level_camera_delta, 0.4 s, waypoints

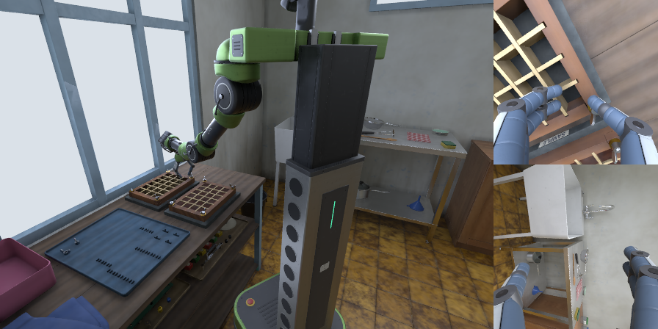R 510 414 1558, 29 28 92, 8 -96 26, 126, tips 0 -75 146, 12 74 147, -12 74 147. L -369 643 1329, 0 100 1, 89 0 46, 35, tips 0 25 145, 12 -27 146, -12 -27 146. Base. Camera 721, 0 40 92, 100 1 0

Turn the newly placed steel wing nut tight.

R500500500i500500500m500500500 L501499501500500500509t500509501i500500500m500500500 B500500500
